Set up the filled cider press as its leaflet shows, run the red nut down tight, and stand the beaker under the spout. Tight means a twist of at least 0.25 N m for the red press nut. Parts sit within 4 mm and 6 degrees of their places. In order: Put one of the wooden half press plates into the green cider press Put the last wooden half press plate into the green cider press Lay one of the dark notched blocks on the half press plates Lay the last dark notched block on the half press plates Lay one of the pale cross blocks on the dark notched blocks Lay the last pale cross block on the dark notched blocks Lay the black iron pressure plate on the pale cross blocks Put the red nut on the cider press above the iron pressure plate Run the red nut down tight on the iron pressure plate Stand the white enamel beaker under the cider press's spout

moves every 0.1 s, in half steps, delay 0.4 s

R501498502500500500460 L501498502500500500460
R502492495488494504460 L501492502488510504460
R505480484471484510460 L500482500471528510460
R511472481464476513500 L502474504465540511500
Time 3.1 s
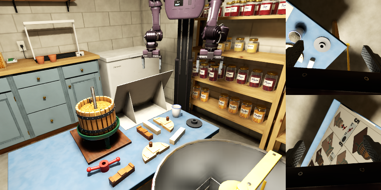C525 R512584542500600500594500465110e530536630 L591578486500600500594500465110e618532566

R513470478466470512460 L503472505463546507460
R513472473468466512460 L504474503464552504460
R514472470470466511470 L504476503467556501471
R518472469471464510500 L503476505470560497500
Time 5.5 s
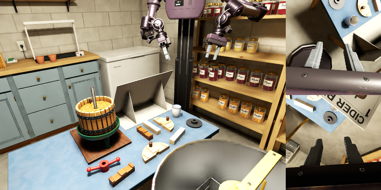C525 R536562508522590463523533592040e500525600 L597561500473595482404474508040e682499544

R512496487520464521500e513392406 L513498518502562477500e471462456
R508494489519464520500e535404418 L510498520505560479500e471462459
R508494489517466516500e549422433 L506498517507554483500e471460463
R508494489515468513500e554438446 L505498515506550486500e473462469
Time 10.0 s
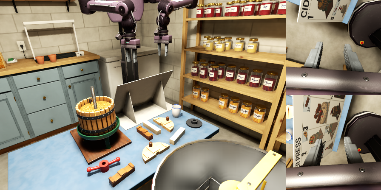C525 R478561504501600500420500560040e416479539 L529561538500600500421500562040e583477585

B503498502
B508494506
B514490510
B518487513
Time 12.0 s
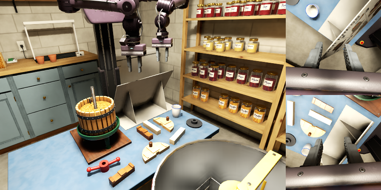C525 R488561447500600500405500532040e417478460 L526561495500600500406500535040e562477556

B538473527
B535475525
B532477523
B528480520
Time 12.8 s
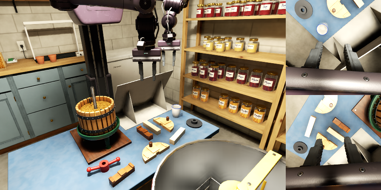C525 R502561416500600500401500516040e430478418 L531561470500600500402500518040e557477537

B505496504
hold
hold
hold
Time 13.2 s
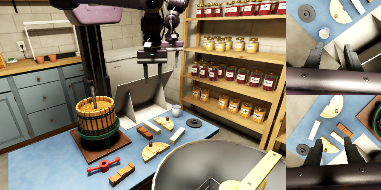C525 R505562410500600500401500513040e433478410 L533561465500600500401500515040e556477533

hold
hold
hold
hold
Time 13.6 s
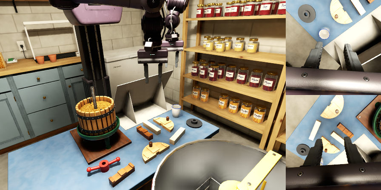C525 R506561410500600500401500512040e434478409 L533561465500600500401500515040e556477532

hold
hold
R496500502 L496500502
R496506500e506508504 L497506499e499510494
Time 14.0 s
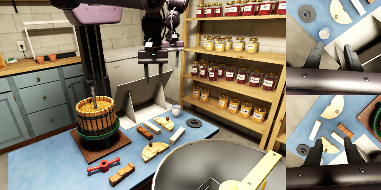C525 R506561410500600500401500512040e434478409 L533561465500600500401500515040e556477532

R496516500e506518504 L497516499e499520494
R496524500e506526504 L496524500e500528496
R496532502e506532504 L496530502e500534496
R496538502e506540504 L496538502e500540496
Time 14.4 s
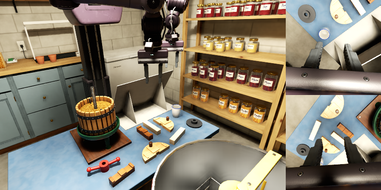C525 R506562410500600500401500512040e434479409 L533562465500600500401500515040e556478532

R496544502e504544504 L498546501e500544496
R496548502e505546506 L498548501e499546494
R497546499e507544505 L496546502e499544494
R498544501e506542504 L496544500e500544496
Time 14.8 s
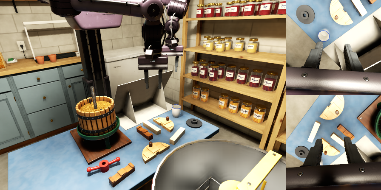C525 R506569410500600500401500512040e434484409 L533568465500600500401500515040e556483532

R496542502e504542503 L496540500e500544496
R496538502e504542503 L498538501e498544496
R496538500e504542504 L498540501e498542496
R496534502e504538504 L496534502e500538496
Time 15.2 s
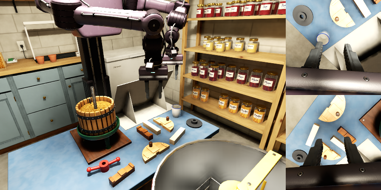C525 R506579410500600500401500512040e434494409 L533579465500600500401500515040e556493532

R496536502e506538504 L496534502e500538496
R496538502e505538502 L498536501e500540496
R496540502e504540503 L498540501e500544496
R497540499e504542503 L498542501e500544496
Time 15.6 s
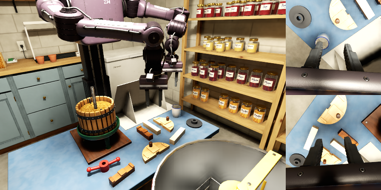C525 R506589410500600500401500512040e434504409 L533589465500600500401500515040e556502532

R496542500e504544504 L496542502e500544496
R496538502e504542504 L496538500e500542496
R496538502e504540504 L497538499e500542496
R496538500e504540504 L498538501e500542496
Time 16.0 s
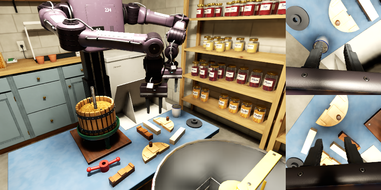C525 R506598410500600500401500512040e434512409 L533598465500600500401500515040e556511532

R496536500e504538503 L496536502e500540496
R498538501e506538504 L496538502e500540496
R498542501e506542504 L498540501e500542496
R496540502e504544503 L498540501e500544496
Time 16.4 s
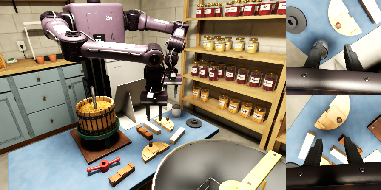C525 R506608410500600500401500512040e434524409 L533608465500600500401500515040e556523532

R496538502e504542503 L498540501e500544496
R497540499e504542504 L497540499e500544496
R497540499e504542504 L498540501e500542496
R496536502e504540503 L498536501e500540496
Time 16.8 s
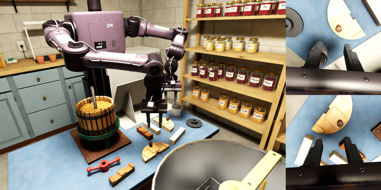C525 R506617410500600500401500512040e434533409 L533617465500600500401500515040e556532532

R496528502e503536501 L498528501e501538497
R496520502e503526501 L496518502e501530497
R496510502e504514503 L496510500
R497502499 L497502499
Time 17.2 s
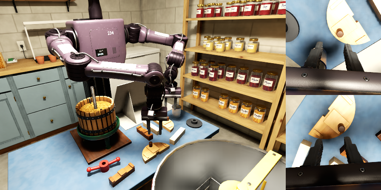C525 R506625410500600500401500512040e434541409 L533625465500600500401500515040e556539532

hold
hold
hold
R479502486500502500500e488494490 L485506483500502500500e498500474
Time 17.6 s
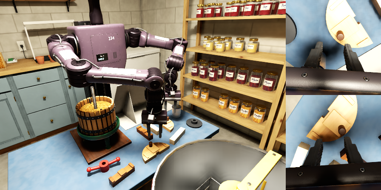C525 R506629410500600500401500512040e434546409 L533629465500600500401500515040e556545532

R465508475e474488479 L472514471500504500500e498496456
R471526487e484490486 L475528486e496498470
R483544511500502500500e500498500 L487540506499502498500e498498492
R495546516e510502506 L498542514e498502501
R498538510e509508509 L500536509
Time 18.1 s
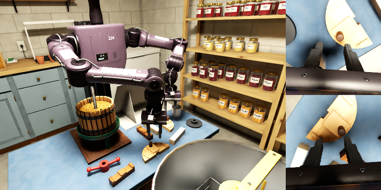C525 R503630408500600500401500513040e431545406 L531630463500600500401500516040e556545527

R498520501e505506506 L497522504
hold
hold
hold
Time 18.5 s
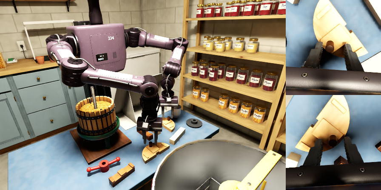C525 R500639409500600500401500514040e431545407 L529639463501600500401501517040e556545526

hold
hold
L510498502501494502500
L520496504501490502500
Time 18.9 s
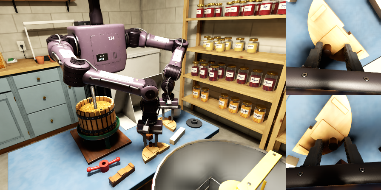C525 R500641409500600500401500514040e431545407 L529641463500600500401500517040e556546526

L513496504
hold
hold
hold
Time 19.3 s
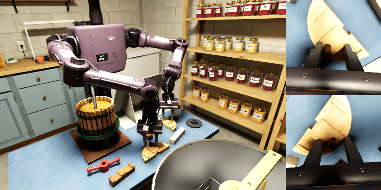C525 R500640409500600500401500514040e432545407 L530641463500600500401500515040e556546527

R498500501500500500460 L504498503499498498460
L509498504
R496498502 L506500504500500500500
hold
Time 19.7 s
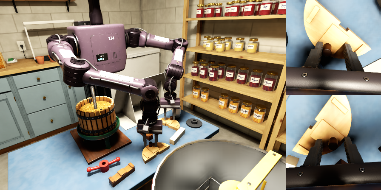C525 R500640409500600500401500514040e432545407 L532640464500600500401500513040e556545528

hold
L496498502
hold
L498498501
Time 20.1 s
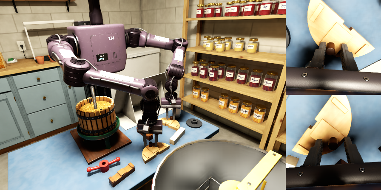C525 R500641409499600500401499514040e432545407 L534640464500600500401500512016e556545529

hold
hold
R498474501 L498472501
R495448498499496498500e495466489 L496442500e506468499
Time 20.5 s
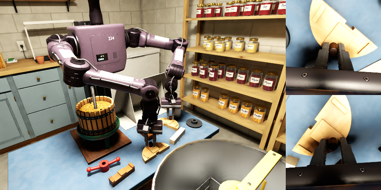C525 R500640409500600500401500514017e432545407 L534640464500600500401500512016e556545529

R477428489499478498500e479432477 L482418496500504500500e508444489
R453418481500456500500e465408470 L469402491500510500500e506424477
R440412474502442499500 L461392488500512500500
R434410470503436501500e446396482 L458388487500512500500e495402471
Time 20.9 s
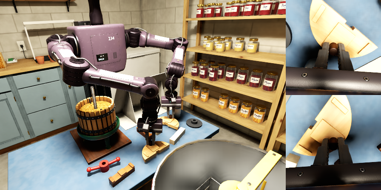C525 R501637409500600500401500514016e431544406 L534636464500600500401500512016e556544530

R433408473501434502500e445396492 L456388488500512500500e487380469
R433404478498432501500 L459386489500512500500e475380477
R431406483500432500500 L457388490502512499500e466384481
R432406485500432500500e432430507 L459388489502512499500e454384489
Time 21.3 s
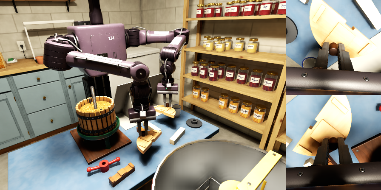C525 R489617403500600500404501472016e419520399 L526612462500600499402500520016e557524525

R432406489500432500500e436424519 L459392489501512502500e450394498
R433408495501434502500e433436522 L464402491501510502500e451414504
R436414505500438500500e436448523 L472426494500508500500e459438503
R443422511500444500500e444446530 L481450494500506500500e474464502
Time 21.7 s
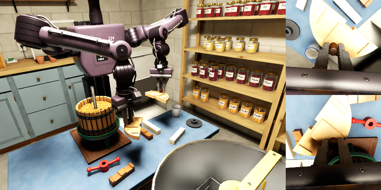C525 R474596399500600500431500428016e403503399 L517587459501600500404501529016e550497522

R457440512501458502500e461456529 L490474498
R471462514501474502500
R487480509500486500500
hold
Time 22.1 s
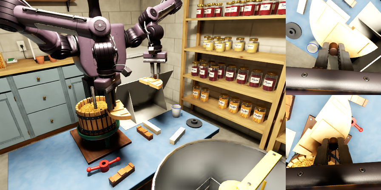C525 R461579399501600500468500405016e390493403 L511571457500600500406500535016e542484524

hold
hold
hold
hold
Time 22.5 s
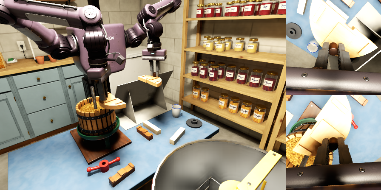C525 R456572401500600500485500401016e383487407 L511569457500600500407500536016e541482524

hold
R501498502
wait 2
L499498503
hold
B499497500
B498486499
B496472498
B495460497
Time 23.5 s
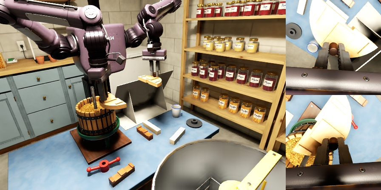C525 R456572401500600500485500401016e383487407 L511569457500600500407500536016e541482524

B494452496
B493447496
B492448496
R504496507 B493453497
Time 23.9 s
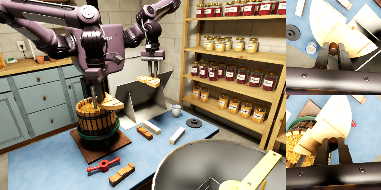C525 R452572399499600500485500401016e377487404 L507570455499600500407499536016e535482521

L505498506498500501500 B495462498
B497475499
B499489499
hold
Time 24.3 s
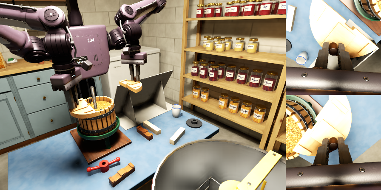C525 R428572386500600501483501401016e356487394 L484569442500600501407500537016e515482509

L505500506
hold
hold
hold
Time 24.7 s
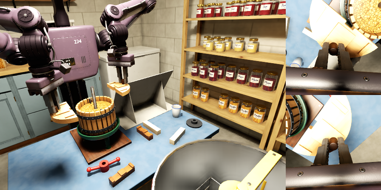C525 R417572380501600501483501401016e345486388 L473569436500600500407500538016e505483503

hold
hold
hold
L474508506
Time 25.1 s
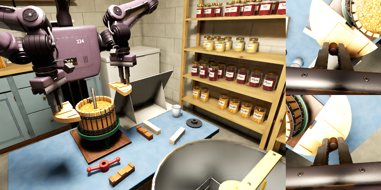C525 R418572381500600500483500401016e345487389 L474569437500600500407500538016e505483503

L444518508
L422526510
L411528511
L425526511
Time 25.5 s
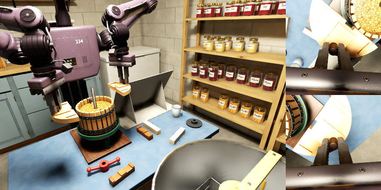C525 R418572381500600500483500401016e345487389 L473570436500600500407500537016e505483502

L448518508
L473508504
hold
hold
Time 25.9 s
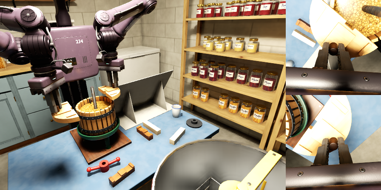C525 R418572381500600500483500401016e345487389 L456576438501600500407501538016e502483491

hold
hold
hold
L491506496504498494500
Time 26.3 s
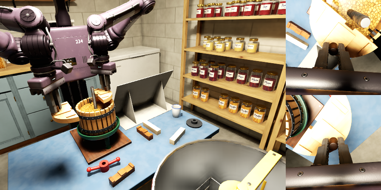C525 R418572381500600500483500401016e345487389 L451578439500600500407500538016e501483489

L484514490507498487500
L485518492508500489500e462492452
L492516497
L496514502
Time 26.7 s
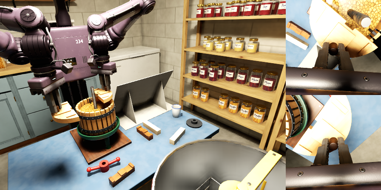C525 R418572381500600500483500401016e345487389 L451578438501600500407500537016e501483489

L500512504500500500500
L499510503
L498508501498500501500
L501510502493500508500
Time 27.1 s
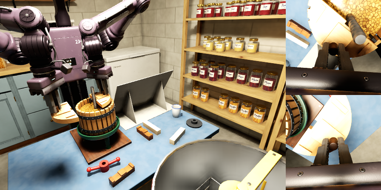C525 R417572381500600501483501401016e345487389 L448582436507600505407504537016e494482479

L503512505489500514500
L503508505
hold
hold
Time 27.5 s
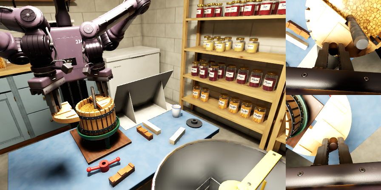C525 R418572381500600500483500401016e345487389 L448585436506600504407504537016e494483478

hold
L499498503
hold
L502498504
